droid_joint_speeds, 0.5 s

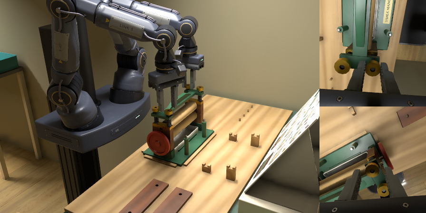R joints -28 24 -10 94 -16 69 -133, 450 -126 223, 0 0 -100, -38 -92 0, 41. L joints -78 56 -89 104 39 74 70, 402 105 207, 0 -1 -100, -100 0 0, 25. Torso joints 554. Base. Camera 995 -989 691, -50 76 -42, 84 54 -5

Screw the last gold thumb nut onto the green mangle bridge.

[0.02, 0.04, 0.00, 0.04, -0.01, -0.08, 0.00, 0.67, 0.00, 0.15, -0.13, 0.00, 0.14, 0.11, 0.64, 0.65, 0.000, 0.000, 0.000, 0.000]
